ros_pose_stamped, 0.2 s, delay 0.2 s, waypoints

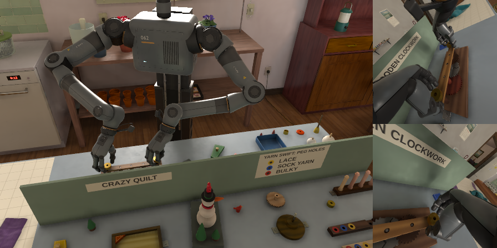R 510 -142 85, 0 0 -100, 96 -29 0, 40, tips 16 18 124, 26 75 125, 6 74 124, -13 40 66. L 427 48 84, 0 0 -100, -91 42 0, 39, tips 17 -19 123, 26 -75 125, 6 -75 124, -13 -41 66. Base. Camera 1245 340 913, -79 -15 -60, -20 98 1
right_pose: {position: {x: 0.5101, y: -0.1422, z: 0.0854}, orientation: {x: -0.804, y: -0.594, z: -0.002, w: 0.001}}
right_gripper: {position: 0.0397}
right_thumb: {thumb_x: 0.0164, thumb_y: 0.0184, thumb_z: 0.1240}
right_index: {index_x: 0.0261, index_y: 0.0750, index_z: 0.1250}
right_middle: {middle_x: 0.0056, middle_y: 0.0742, middle_z: 0.1241}
right_ring: {ring_x: -0.0131, ring_y: 0.0399, ring_z: 0.0663}
left_pose: {position: {x: 0.4275, y: 0.0482, z: 0.0839}, orientation: {x: 0.538, y: -0.843, z: 0.001, w: 0.001}}
left_gripper: {position: 0.0393}
left_thumb: {thumb_x: 0.0171, thumb_y: -0.0188, thumb_z: 0.1233}
left_index: {index_x: 0.0261, index_y: -0.0745, index_z: 0.1245}
left_middle: {middle_x: 0.0056, middle_y: -0.0747, middle_z: 0.1244}
left_ring: {ring_x: -0.0131, ring_y: -0.0406, ring_z: 0.0664}
base: {forward: 0.0000, left: 0.0000, turn_left: 0.000}

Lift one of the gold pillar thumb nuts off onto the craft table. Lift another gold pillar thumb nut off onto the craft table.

right_pose: {position: {x: 0.5106, y: -0.1437, z: 0.0852}, orientation: {x: -0.800, y: -0.599, z: -0.002, w: 0.003}}
right_gripper: {position: 0.0295}
right_thumb: {thumb_x: 0.0164, thumb_y: 0.0246, thumb_z: 0.1240}
right_index: {index_x: 0.0251, index_y: 0.0690, index_z: 0.1250}
right_middle: {middle_x: 0.0056, middle_y: 0.0702, middle_z: 0.1251}
right_ring: {ring_x: -0.0132, ring_y: 0.0399, ring_z: 0.0660}
left_pose: {position: {x: 0.4270, y: 0.0485, z: 0.0843}, orientation: {x: 0.541, y: -0.841, z: 0.000, w: 0.003}}
left_gripper: {position: 0.0310}
left_thumb: {thumb_x: 0.0171, thumb_y: -0.0230, thumb_z: 0.1232}
left_index: {index_x: 0.0260, index_y: -0.0695, index_z: 0.1245}
left_middle: {middle_x: 0.0056, middle_y: -0.0697, middle_z: 0.1244}
left_ring: {ring_x: -0.0134, ring_y: -0.0407, ring_z: 0.0659}
base: {forward: 0.0001, left: 0.0000, turn_left: 0.001}
